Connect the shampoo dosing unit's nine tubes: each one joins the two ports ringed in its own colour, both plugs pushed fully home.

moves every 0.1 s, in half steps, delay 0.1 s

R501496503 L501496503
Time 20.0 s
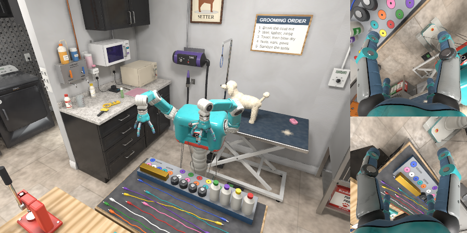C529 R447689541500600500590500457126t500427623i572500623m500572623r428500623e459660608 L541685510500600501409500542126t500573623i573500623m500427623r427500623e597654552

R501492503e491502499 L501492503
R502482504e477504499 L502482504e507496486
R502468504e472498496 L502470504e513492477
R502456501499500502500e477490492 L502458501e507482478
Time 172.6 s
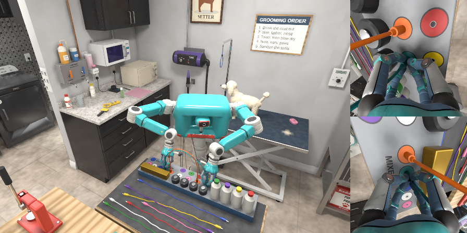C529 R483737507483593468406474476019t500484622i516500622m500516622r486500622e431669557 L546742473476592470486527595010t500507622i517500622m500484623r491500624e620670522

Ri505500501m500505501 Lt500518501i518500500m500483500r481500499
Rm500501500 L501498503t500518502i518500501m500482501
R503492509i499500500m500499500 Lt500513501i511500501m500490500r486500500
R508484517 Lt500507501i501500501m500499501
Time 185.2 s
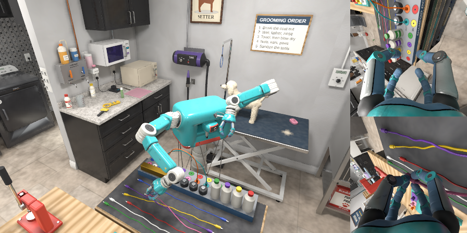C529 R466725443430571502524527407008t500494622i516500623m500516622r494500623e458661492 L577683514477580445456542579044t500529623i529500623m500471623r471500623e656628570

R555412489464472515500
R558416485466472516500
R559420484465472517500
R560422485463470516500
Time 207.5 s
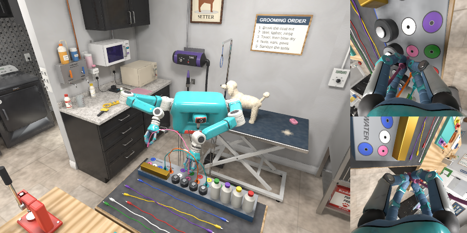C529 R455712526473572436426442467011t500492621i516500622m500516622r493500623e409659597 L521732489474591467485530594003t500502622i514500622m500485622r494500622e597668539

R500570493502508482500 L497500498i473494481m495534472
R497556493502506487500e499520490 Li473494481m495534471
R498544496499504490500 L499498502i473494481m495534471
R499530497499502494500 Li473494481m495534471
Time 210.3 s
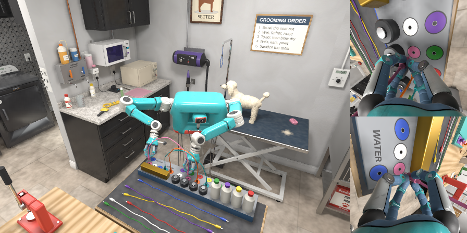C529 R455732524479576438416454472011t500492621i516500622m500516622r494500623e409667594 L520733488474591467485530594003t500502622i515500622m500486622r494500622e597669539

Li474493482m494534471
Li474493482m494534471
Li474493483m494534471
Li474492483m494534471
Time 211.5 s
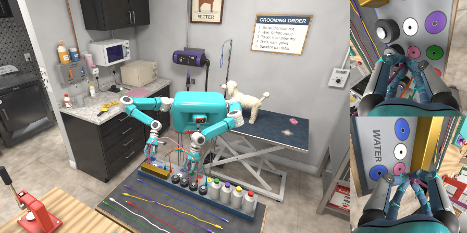C529 R455732524479576438416454472011t500492621i516500622m500516622r494500623e409667594 L520733488474591467485530594003t500502622i515500622m500486622r494500622e597669539

Li474492483m494534471
Li474492483m494534471
Li474492483m494534471
Li475492483m494534471
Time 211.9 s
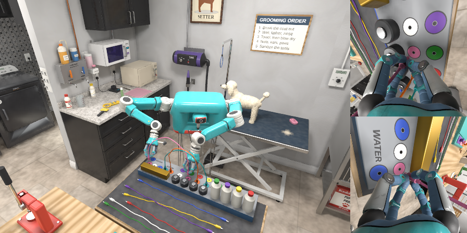C529 R455732524479576438416454472011t500492621i516500622m500516622r494500623e409667594 L520733488474591467485530594003t500502622i515500622m500486622r494500622e597669539

Li475492483m494534471
Li475492483m494534471
Li475492483m494534471
Li475492483m494534471
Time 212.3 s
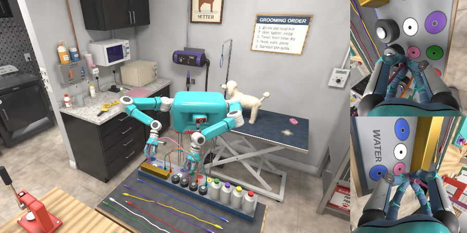C529 R455732524479576438416454472011t500492621i516500622m500516622r494500623e409667594 L520733488474591467485530594003t500502622i515500622m500486622r494500622e597669539

Li475492484m494534471
Li475492484m494534471
Li475492484m494534471
Li475492484m493534471
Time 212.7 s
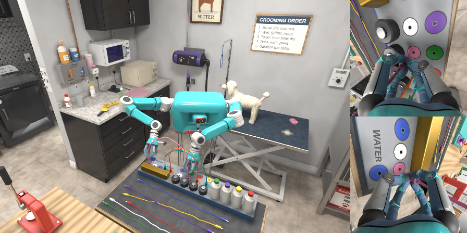C529 R455732524479576438416454472011t500492621i516500622m500516622r494500623e409667594 L520733488474591467485530594003t500502622i515500622m500486622r494500622e597669539

Li475492484m493534471
Li475492484m493534471
Li475492483m493534470
Li475492483m493534470
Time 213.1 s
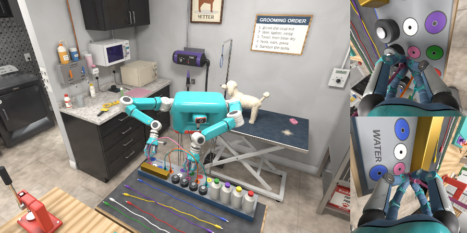C529 R455732524479576438416454472011t500492621i516500622m500516622r494500623e409667594 L520733488474591467485530594003t500502622i515500622m500486622r494500622e597669539

Li475492484m493534471
Li475491484m493534471
Li475491484m493534471
Li475491484m493534471
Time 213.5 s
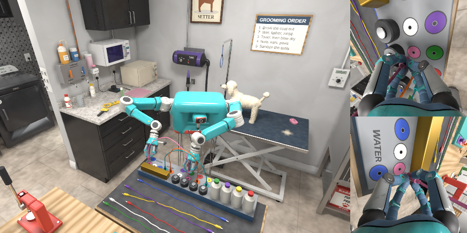C529 R455732524479576438416454472011t500492621i516500622m500516622r494500623e409667594 L520733488474591467485530594003t500502622i515500622m500486622r494500622e597669539

Li475491484m493534471
Li475491484m493534471
Li475491484m493534471
Li475491484m493534471
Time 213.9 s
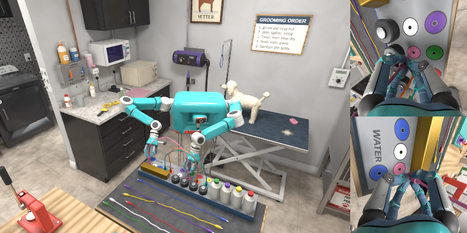C529 R455732524479576438416454472011t500492621i516500622m500516622r494500623e409667594 L520733488474591467485530594003t500502622i515500622m500486622r494500622e597669539

Li475491484m493534471
Li475491484m493534471
Li475491484m493534471
Li475491484m493534471
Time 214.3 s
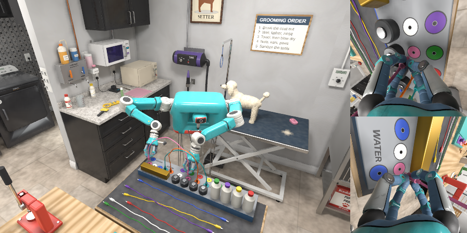C529 R455732524479576438416454472011t500492621i516500622m500516622r494500623e409667594 L520733488474591467485530594003t500502622i515500622m500486622r494500622e597669539

Li475491484m493534471
Li475491484m493534471
Li475491484m493534470
Li475491484m493534470
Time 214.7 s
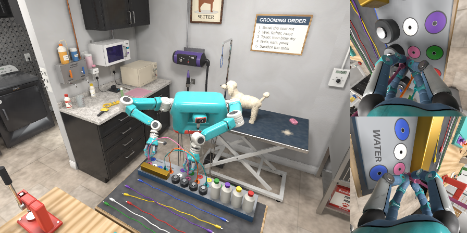C529 R455732524479576438416454472011t500492621i516500622m500516622r494500623e409667594 L520733488474591467485530594003t500502622i515500622m500486622r494500622e597669539

Li476491484m493534470
Li476491484m493534470
Li476491484m493534470
Li475491484m493534470
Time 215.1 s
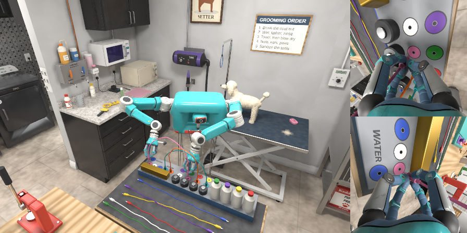C529 R455732524479576438416454472011t500492621i516500622m500516622r494500623e409667594 L520733488474591467485530594003t500502622i515500622m500486622r494500622e597669539

Li475491484m493534470
Li475491484m493534470
Li476491484m493534470
Li476491484m493534470
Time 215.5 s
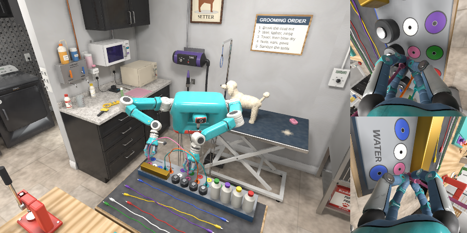C529 R455732524479576438416454472011t500492621i516500622m500516622r494500623e409667594 L520733488474591467485530594003t500502622i515500622m500486622r494500622e597669539

Li476491484m493534470
Li476491484m493534470
Li476491484m493534470
Li476491484m493534470
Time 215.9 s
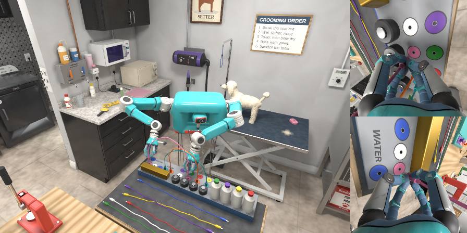C529 R455732524479576438416454472011t500492621i516500622m500516622r494500623e409667594 L520733488474591467485530594003t500502622i515500622m500486622r494500622e597669539

Li476491484m493534470
Li476491484m493534470
Li476491484m493534470
Li476491484m493534470
Li476491484m493534470
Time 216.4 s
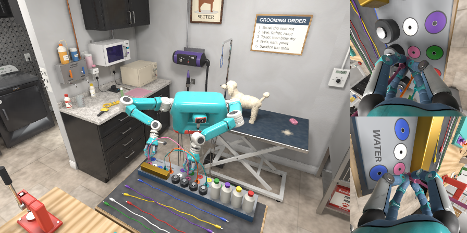C529 R455732524479576438416454472011t500492621i516500622m500516622r494500623e409667594 L520733488474591467485530594003t500502622i515500622m500486622r494500622e597669539

Rt500502500 Li476491484m493534470
Li476490484m493534470
Li476490484m493534470
Rr504500498 Li476490484m493534470
Li476490484m493534470
Rt500501499 Li476490484m493534470
Li476490484m493534470
Li476490484m493534470
Li476490484m493534470
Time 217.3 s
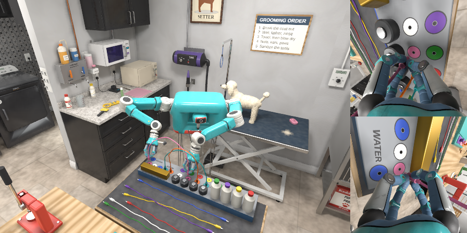C529 R455732524479576438416454472011t500492621i516500622m500516622r494500623e409667594 L520733488474591467485530594003t500502622i515500622m500486622r494500622e597669539

Li476490484m493534470
Li476490485m493534471
Li476490485m493534471
Li476490485m493534471
Li476490485m493534471
Li476490485m492534471
Li476490485m492534471
Li476490485m492534471
Li476490485m492534471
Rr503500498 Li476490485m492534471
Li476490485m492534471
Li476490485m492534471
Li476490485m492534471
Li476490485m492534471
Li476490485m492534471
Li476490485m492534471
Li476490485m492534470
Li476490485m492534470
Li476490485m492534470
Li476490485m492534470
Li476490485m492534470
Li477490485m492534470
Li477490485m492534470
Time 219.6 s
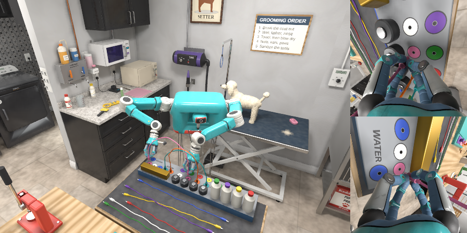C529 R455732524479576438416454472011t500492621i516500622m500516622r493500622e409667594 L520733488474591467485530594003t500502622i515500622m500486622r494500622e597669539

Li477490485m492534470
Li476490485m492534470
Li476490485m492534470
Li476490485m492534470
Li476490485m492534470
L501498503502500501500i476490485m492534470
R502508501501500503500 L501506503507500500500i477490485m492534470
R504520501501500506500 L501516503512500500500i477490485m492534470
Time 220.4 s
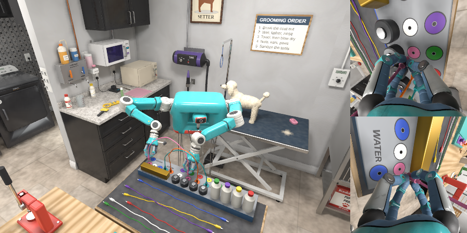C529 R455733524478576438416453472011t500492621i516500622m500516622r493500622e409667593 L520734489474591469485528595003t500502622i515500622m500486622r494500622e596670539

R504522501499500504500 L501520503509500501500i477490485m492534470
R502516501498500503500 L501516503506500502500i477490485m492534470
R499510502 L502508501503500499500i477490485m492534470
R496506502 L501504498i477489485m492534470
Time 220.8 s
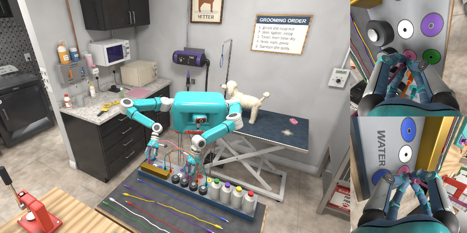C529 R455737524476575438418451472011t500492621i516500622m500516622r493500622e410670591 L520738489473593474485523596003t500502622i515500622m500486622r494500622e596673539

R496504499 L501504498i477489485m492534470
R496502499 L501502498i477489485m492534470
R499504502 L500502500i477489485m492534470
R501506503t500501499 L501504503i477489485m492534470
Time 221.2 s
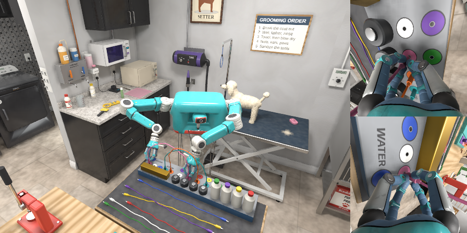C529 R455738523476574438418451472011t500492621i516500622m500516622r493500622e410671591 L520739488474593474485523596003t500502622i515500622m500486621r494500622e595674539

Li477489485m492534471
Li477489485m492534471
L500502500i477489486m492534471
Rr503500499 Li477489486m492534471
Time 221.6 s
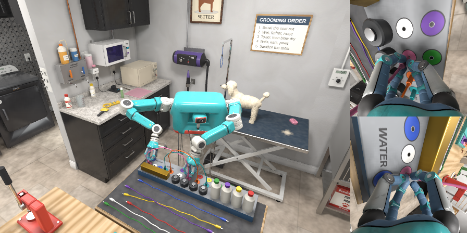C529 R455739524476575438418451472008t500492621i513500621m500513621r494500622e410671590 L520739488473593474485523596002t500502622i515500622m500486621r494500622e595674539

Rt500498501i499500502m500499502r500500501 Li477489485m492534470
Li477489485m492534470
Rt500498501i499500502m500499502r501500501 Li477489486m492534471
Ri496500500m500496500 Li477489486m492534471
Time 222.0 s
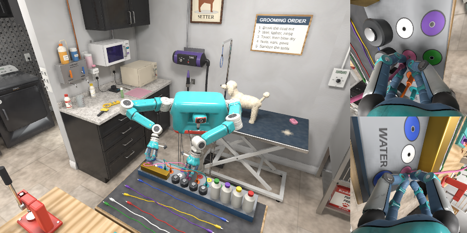C529 R455739524476575438418451472010t500490622i513500623m500513623r493500624e410671590 L520739488473593474485523596002t500502622i515500622m500486621r494500622e595674539

Rt500500501i495500500m500495500r502500500 Li477489486m492534471
Rt500501501i495500500m500495500 Li477489486m492534471
Rt500497500i495500500m500495500r502500499 Li477489486m492534471
Rt500497500i495500500m500494500 Li477489486m492534471
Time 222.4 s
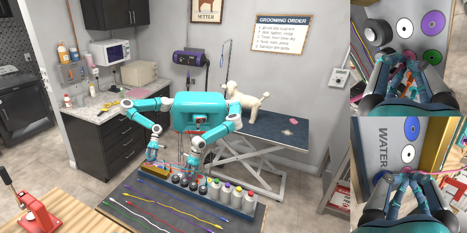C529 R455739524476575438418451472006t500490623i508500624m500509624r493500624e410671590 L520739488473593474485523596002t500502622i515500622m500486621r494500622e595674539

Rt500499500r501500499 Li477489486m492534471
Rt500506498i492500495m500491495r508500495 Li477489486m492534471
Rt500511495i486500490m500484489r515500490 Li477489486m492534471
Rt500503500i496500499m500495498r502500500 L501506503i477489486m492534471
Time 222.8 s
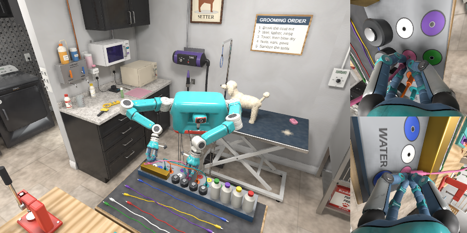C529 R455739524476575438418451472003t500491622i506500623m500507624r495500623e410671590 L520739488473593474485523596002t500502622i515500622m500486621r494500622e595674539

Rt500502501i497500500 L501510503i477489486m492534471
Rt500502501i497500500 L502514501i477489486m492534471
Rt500504500 L500516500i477489486m492534471
Rt500506500r502500499 L500512500i477489486m492534471
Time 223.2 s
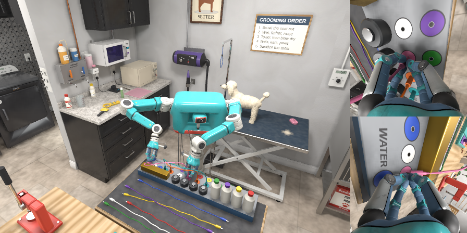C529 R455739524476575438418451472004t500491624i506500625m500508625r493500625e410671590 L520740488473593474485523596002t500501622i515500622m500486621r494500622e595675539

Rt500503498i494500497m500492496r505500497 Li477489486m492534471
Rt500505497i491500496m500489495r508500496 Li477489486m492534471
Rt500505496i491500495 Li477489486m492534471
Li477489486m492534471
Rr507500496e505486496 Li477489486m492534471
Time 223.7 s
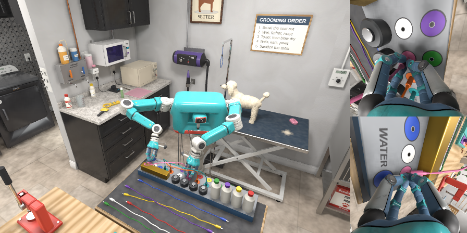C529 R455739524476575438418451472003t500492624i506500624m500508625r494500624e410671590 L520741488473593473485523596002t500501622i515500622m500486621r494500622e595675539

Re511472491 Li477489486m492534471
Re515464488 Li477489486m492534471
R500498500e518462488 Li477489486m492534471
Ri492500496e522462485 Li477489486m492534471
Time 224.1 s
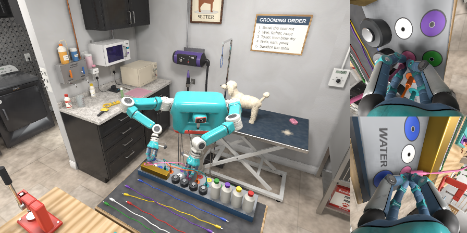C529 R455739524476574438418451472003t500492624i506500624m500508625r494500624e413664588 L520741488473593473485523596002t500501622i515500622m500486621r494500622e595675539

Rm500490495e520460487 Li477489486m492534471
R500498500e523460487 Li477489486m492534471
Rm500491495e527460484 Li477489486m492534471
Ri493500496e530460484 Li477489486m492534471
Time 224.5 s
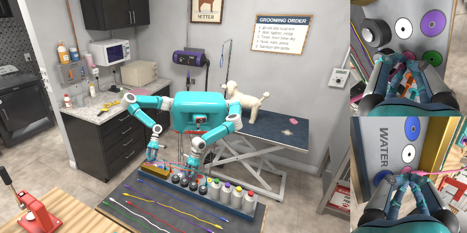C529 R455739524476574437418451472002t500492624i506500624m500508625r494500624e418655585 L520741488473593473485523596002t500501622i515500622m500486621r494500622e595675539

Rr506500497e533460483 Li477489486m492534471
R499498502502500501500e525470488 Li477489486m492534471
Rr506500496e511488495 Li477489486m492534471
Ri493500496 Li477489486m492534471
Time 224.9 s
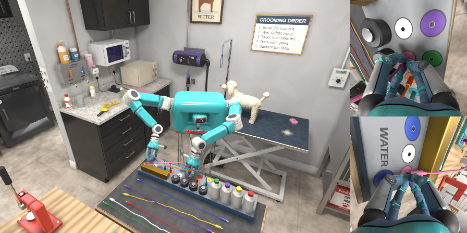C529 R455739524476575438418450472003t500492623i506500624m500508625r494500624e422649583 L520741488473593473485523596002t500501622i515500622m500486621r494500622e595675539

R500500500 Li477489486m492534471
Li477489486m492534471
Rt500504498m500492495r506500497 Li477489486m492534471
Re489514505 Li477489486m492534471
Re472534513 Li477489486m492534471
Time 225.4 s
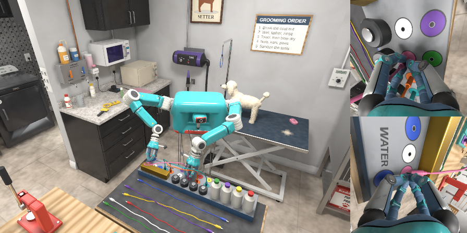C529 R455739524476575438418450472003t500492623i506500624m500508625r494500624e422650583 L520741488473593473485523596002t500501622i515500622m500486621r494500622e595675539

Ri494500496e468544515 Li477489486m492534471
Re471544515 Li477489486m492534471
R501498498e471548515 Li477489486m492534471
Re473546516 Li477489486m492534471
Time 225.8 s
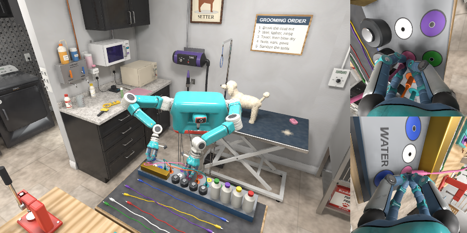C529 R455739524476575438418450472003t500492623i506500624m500508624r494500624e415660587 L520741488473593473485523596002t500501622i515500622m500486621r494500622e595675539

Rm500492496r505500497e480544513 Li477489486m492534471
Re478542515 Li477489486m492534471
R500496500e481542514 Li477489486m492534471
Re485542512 Li477489486m492534471
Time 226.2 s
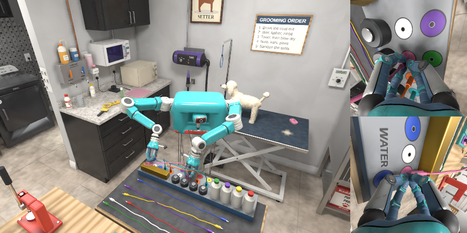C529 R455739524476575438418450472003t500492623i506500624m500508624r494500623e410669590 L520741488473593473485523596002t500501622i515500622m500486621r494500622e595675539

Re484544513 Li477489486m492534471
Rm500493496e488546511 Li477489486m492534471
Re491546511 Li477489486m492534471
R501498498498500499500t500504497e492546512 Li477489486m492534471e494500501
